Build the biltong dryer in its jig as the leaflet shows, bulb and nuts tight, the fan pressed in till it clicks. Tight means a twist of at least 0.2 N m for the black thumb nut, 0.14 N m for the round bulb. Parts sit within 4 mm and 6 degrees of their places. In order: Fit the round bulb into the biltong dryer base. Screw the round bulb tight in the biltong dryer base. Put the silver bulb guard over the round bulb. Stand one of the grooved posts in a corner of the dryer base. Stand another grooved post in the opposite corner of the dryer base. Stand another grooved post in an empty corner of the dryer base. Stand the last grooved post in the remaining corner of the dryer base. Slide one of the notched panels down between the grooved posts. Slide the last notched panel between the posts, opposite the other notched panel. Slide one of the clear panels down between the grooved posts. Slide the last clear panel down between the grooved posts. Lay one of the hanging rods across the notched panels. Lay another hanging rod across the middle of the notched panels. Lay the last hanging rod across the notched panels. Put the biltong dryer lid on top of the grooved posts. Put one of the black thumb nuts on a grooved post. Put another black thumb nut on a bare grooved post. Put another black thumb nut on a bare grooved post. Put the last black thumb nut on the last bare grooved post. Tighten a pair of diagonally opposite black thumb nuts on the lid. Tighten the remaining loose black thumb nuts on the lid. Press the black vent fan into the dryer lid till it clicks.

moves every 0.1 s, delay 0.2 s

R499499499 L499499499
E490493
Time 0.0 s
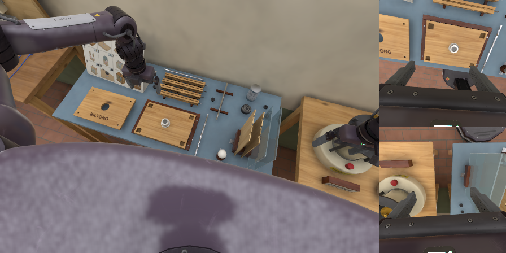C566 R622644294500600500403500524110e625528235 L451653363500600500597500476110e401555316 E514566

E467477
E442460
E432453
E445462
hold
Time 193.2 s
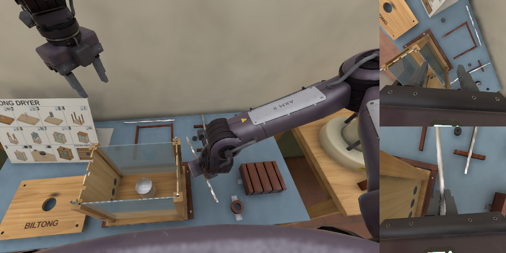C554 R507646318485594531590500543009e583542309 L435577340500600500552500585058e402497272 E496554

R497449520500482500500
R496449520500483500500
R495451519500483500500
R489455515500482500500e500479493
R482460509500482500500
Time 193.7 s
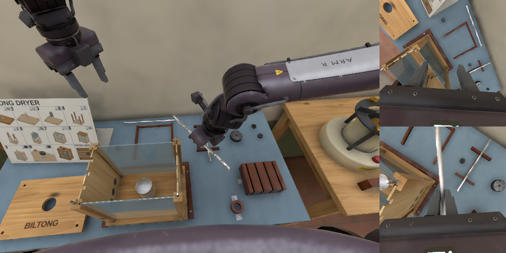C554 R505618330476594524571500570009e592528301 L435577340500600500552500585058e402497272 E496554

R472470499500481500500
R464480490500481500500
R456489483500482500500
R452496477500483501500
R450500474500483501500e459496512
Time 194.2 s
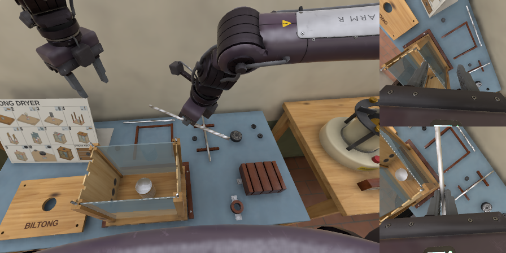C554 R491601330470594514542500591009e581520304 L435577340500600500552500585058e402497272 E496554

R451503473500482501500e456497510
R455509471500482500500
R460516470500482500500
R469520473500485501500
R479520478500489501500
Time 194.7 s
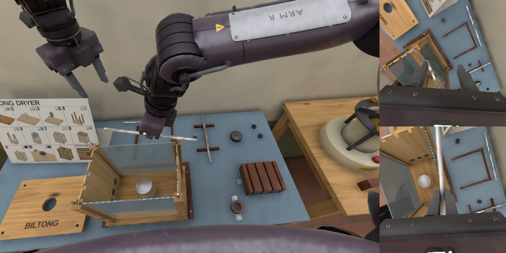C554 R465604316467594502509501600009e558520310 L435577340500600500552500585058e403497272 E496554

R490511487500493501500
hold
R502499499
hold
hold
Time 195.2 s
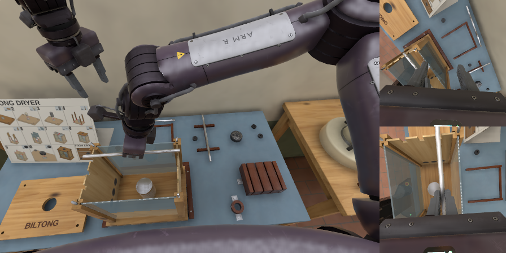C554 R457611309466594497494501600009e552523311 L436577340500600500552500585058e403497272 E496554

hold
R501501499501500500500
R501504499
R501506498
R501506499
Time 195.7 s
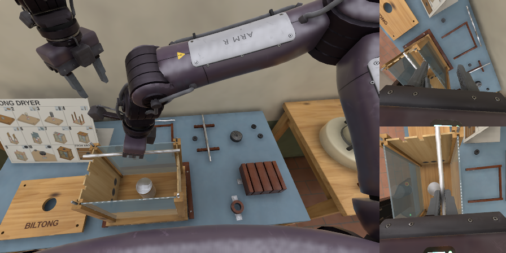C554 R457612309466594498494500600009e552524311 L435577340500600500552500585058e403497272 E496554

R501506499
R501506499
R501506499
R501506499
R502506499
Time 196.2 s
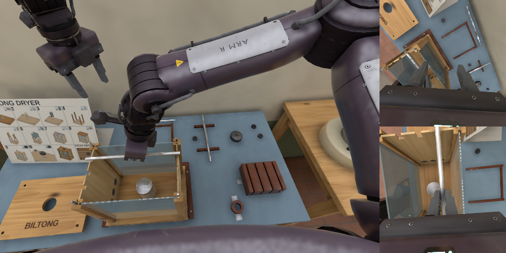C554 R456615309466594498494500600009e551525312 L435577340500600500552500585058e403497272 E496554

R502506500500500500517
hold
hold
R501500498
hold
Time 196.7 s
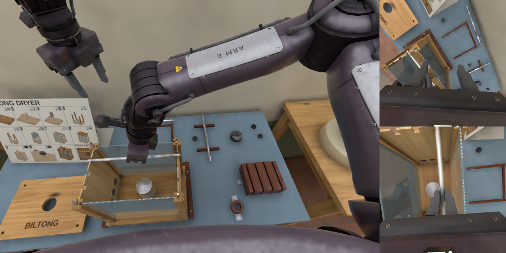C554 R457618309466594498494500600009e550527312 L435577340500600500552500585058e403497272 E496554

hold
R501499499
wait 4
R502499499
hold
hold
hold
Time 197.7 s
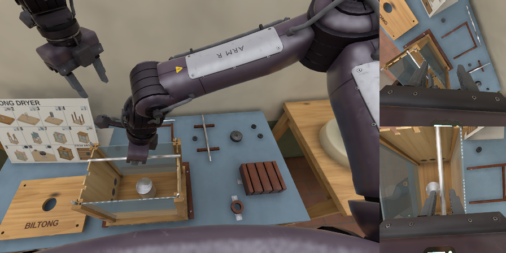C554 R457618309466594498494500600026e551527312 L435577340500600500552500585058e403497272 E496554

R506487499
R511474500
R515469502501502500500
R518472506500504500500
R525481516500510500500
R532490526500515500500e530497495
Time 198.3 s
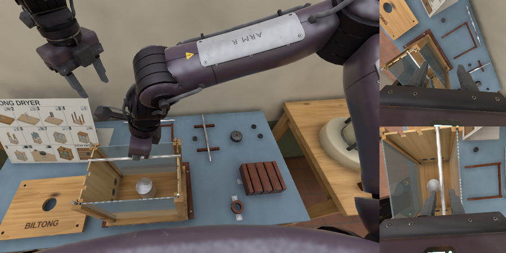C554 R461610310466594499495499600026e556522311 L436577340500600500552500585058e403497272 E496554

R535497530500518500500e531498494
R535499531500519500500
R535499531500519500500
R535500530500518500500
R533503529500518500500
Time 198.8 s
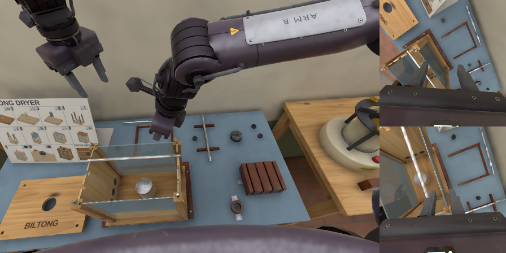C554 R479604325467594509527500596026e575520306 L435577340500600500552500585058e402497272 E496554

R531508527500519500500
R527518524501519500500
R523529520501518500500
R520536517500518500500
R518537515500519500500
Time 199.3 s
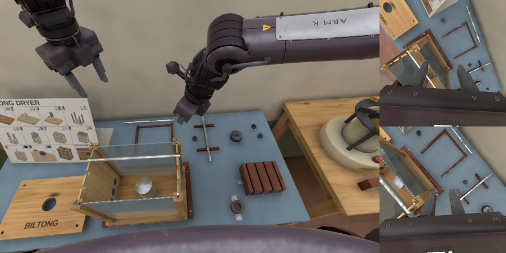C554 R495610340472594520558500581026e584526305 L435577340500600500552500585058e402497272 E496554

R518538515500519500500e498518506
R519538515500519500500
R518538515501518500500
R518539515501518500500
R518538515501519500500
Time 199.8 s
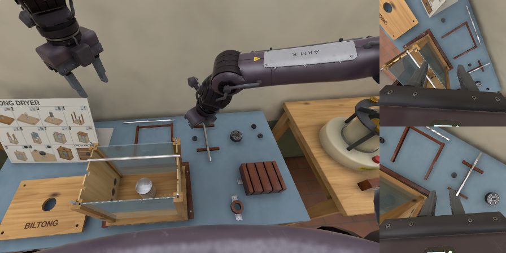C554 R505631349481594528583500555026e584537308 L435577340500600500552500585058e402497272 E496554

R519538514500519500500
R519539514500518500500
R518538514501518500500e490522505
R516539515501516500500
R513540515500513500500
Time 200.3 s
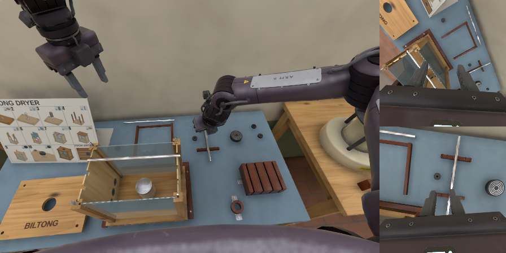C554 R516654358492594533597500523026e580550311 L435577340500600500552500585058e402497271 E496554

R507538513500508500500
R502531510
R500517505
hold
R500498500
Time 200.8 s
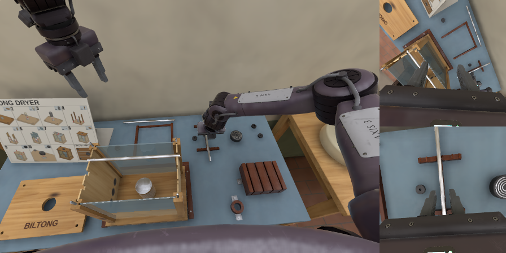C554 R520673365498594534600500507026e573562311 L435577340500600500552500585058e402497271 E496554

hold
R500500500
R499506501
R499512503
R499514504500499500500
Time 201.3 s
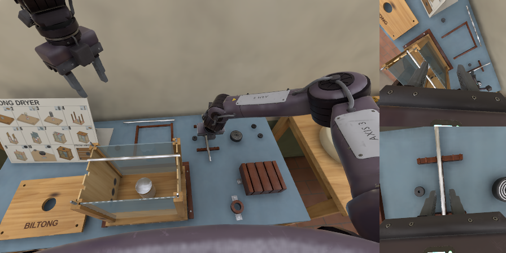C554 R520674366498594534600500507026e573562312 L435577340500600500552500585058e402497271 E496554

R499513504
R500507502
hold
R501499499
R501499499501500500474
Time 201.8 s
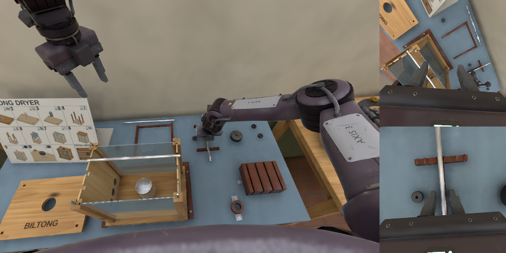C554 R519680368497594534600500508026e570566312 L435577340500600500552500585058e402497271 E496554

hold
hold
R500499499
hold
hold
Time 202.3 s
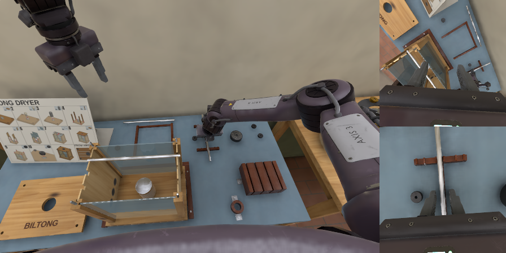C554 R519680368497594535600500508026e570566312 L435577340500600500552500585058e402497271 E496554

hold
hold
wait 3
R500488499
R500475499
R498465497500496500500e508477502
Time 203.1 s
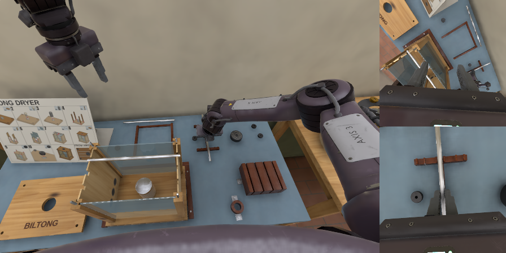C554 R519678367497594535600500508009e571565312 L435577340500600500552500585058e402497271 E496554

R496460495499491500500
R494453493499488500500
R494448492500486500500
R493446491500484500500
R492446491500484500500
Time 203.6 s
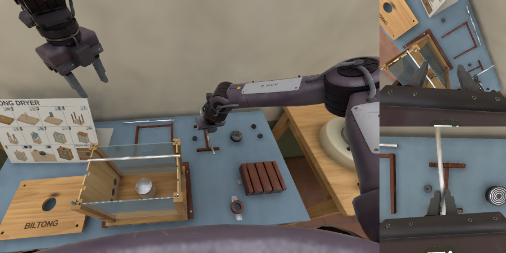C554 R517658366492594534598500522009e577554312 L435577340500600500552500585058e402497271 E496554

R492446491500484500500e510469493
R493446491499484500500e507467492
R492445491499484500500e507471491
R491446491500483500500e506475491
R490448488500483500500e504476491
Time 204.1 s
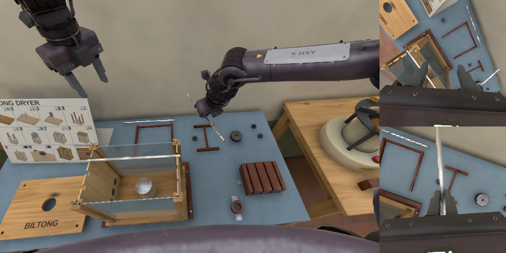C554 R513629361483594530586500550009e584536307 L435577340500600500552500585058e402497271 E496554

R486451483500483500500
R479460476500482500500
R473470469500481500500
R468483463500482500500
R465492459500483500500
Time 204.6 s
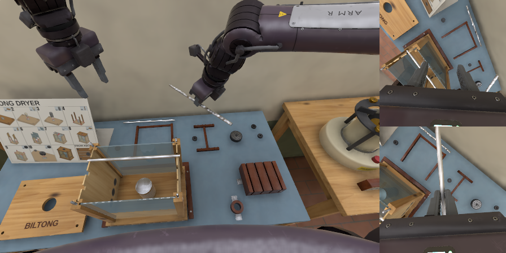C554 R502603350473594522562500578009e586522302 L435577340500600500552500585058e402497272 E496554

R463497457500484500500
R463499457500484500500e476494507
R464500456499484500500e474494506
R464500456499484500500
R464501457500484500500
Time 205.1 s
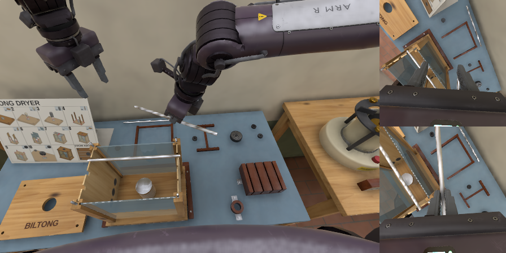C554 R484601330469594514538499593009e579519304 L435577340500600500552500585058e402497272 E496554

R465504458500484501500
R466510459500484501500
R468516461500484501500
R474518467500486501500
R481518475500489501500
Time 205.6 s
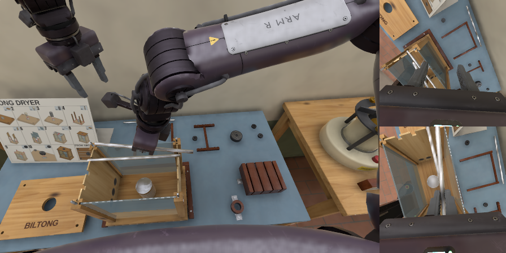C554 R464604307466594503508500600009e562518308 L435577340500600500552500585058e403497272 E496554

R491511486
R498503495500498500500
hold
R502499499
hold
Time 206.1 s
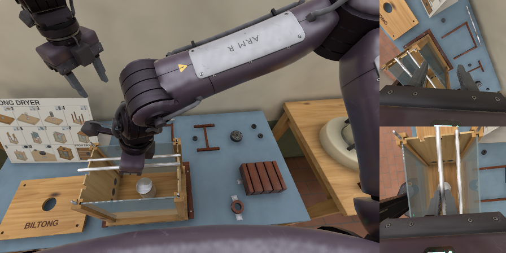C554 R457610299466594498494500600009e551521310 L436577340500600500552500585058e403497272 E496554

R502501500
R502503500
R502504500
R502505499
R501506499
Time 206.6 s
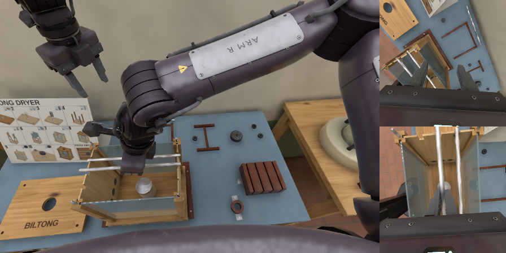C554 R457612299466594498494500600009e551522310 L435577340500600500552500585058e403497272 E496554

R501507498
R501507499
R501506499500500501500
R501506499
R502506499500500500517
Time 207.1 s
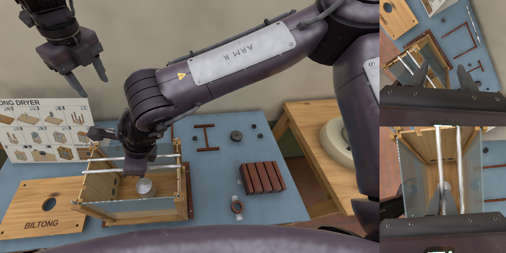C554 R457615299466594498494500600009e550523311 L435577340500600500552500585058e403497272 E496554

hold
hold
hold
hold
hold
hold
